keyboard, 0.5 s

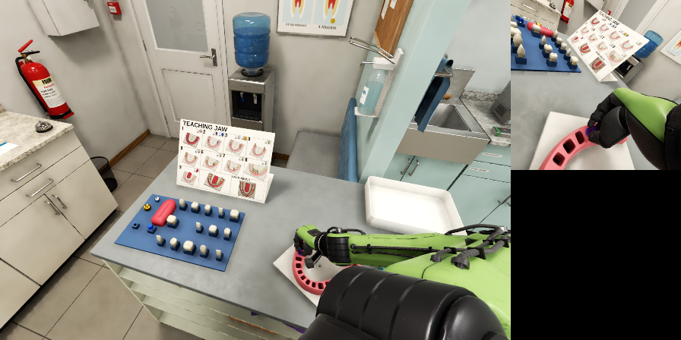R 154 719 401, -5 100 3, -33 -5 94, 5, tips 14 36 124, 25 55 126, 6 55 125, -10 40 66. Base. Head -42 42. Camera 781, 0 67 74, 100 0 0

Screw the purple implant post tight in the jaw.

> a2 w2 k3 e51 l2 x5 thumb 2 6 -2 index -1 -3 -1 middle -1 -4 -1 ring 0 -1 -4
